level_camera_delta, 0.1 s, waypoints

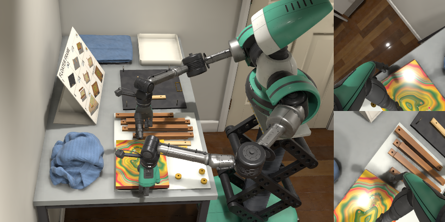R -29 1214 1322, 6 71 -70, -4 70 71, 96, tips 15 -12 123, 23 104 125, 6 106 125, -10 40 66, -22 39 59. L -8 1215 1100, -8 71 70, -9 -71 70, 96, tips 15 12 123, 24 -106 124, 6 -106 125, -10 -40 67, -21 -39 59. Base. Camera 1300, 4 63 78, 100 -7 0

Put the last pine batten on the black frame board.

R500465500500500500500t500501500i500502500m500500500r500500499l500500500 L501462500501499501500t500500500i500500500m500501500r500500500l500500501 B499500500
